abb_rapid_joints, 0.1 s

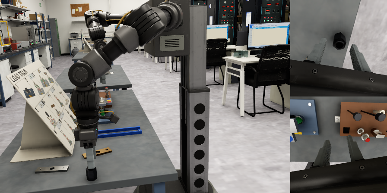R joints 96 25 -114 128 -70 -10 -5, 392 -180 932, 1 -1 -100, 27 -96 1, 36. L joints 84 68 -121 76 -53 6 98, 428 619 826, 1 0 -100, 4 100 0, 54. Torso joints 794. Base. Camera 351 1436 1242, -13 -96 -25, -99 14 -5
T_ROB_R: MoveAbsJ [95.7,24.6,-114.3,128.4,-69.9,-9.7,-4.7], vmax, fine, tool0;
T_ROB_R: g_MoveTo 35.9;
T_ROB_L: MoveAbsJ [83.7,68.0,-121.1,76.1,-53.2,5.9,98.2], vmax, fine, tool0;
T_ROB_L: g_MoveTo 53.7;
Set_torso [794.3];
Set_base [0.0,0.0,0.0];

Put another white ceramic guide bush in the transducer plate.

T_ROB_R: MoveAbsJ [95.2,34.4,-115.7,130.1,-69.7,-11.4,-4.5], vmax, fine, tool0;
T_ROB_L: MoveAbsJ [83.8,68.1,-121.1,76.2,-53.2,5.8,98.2], vmax, fine, tool0;
